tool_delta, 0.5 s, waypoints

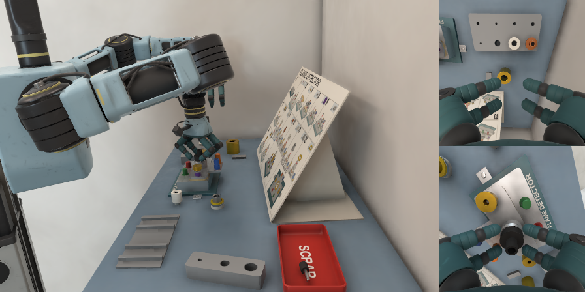R -84 354 962, 1 100 0, -82 0 57, 28, tips 19 -22 109, 19 22 109, -19 22 109, -19 -22 108. L -26 257 1233, 0 100 0, 1 0 100, 27, tips 18 22 109, 19 -22 109, -19 -22 109, -19 22 109. Base. Camera 423, -2 31 95, 100 8 0

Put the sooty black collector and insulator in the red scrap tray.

R500500500500500500485t500509500i500492500m500492500r500506501 L500500500500500500501t501500500i500501499m500501500r500499500 B500500500
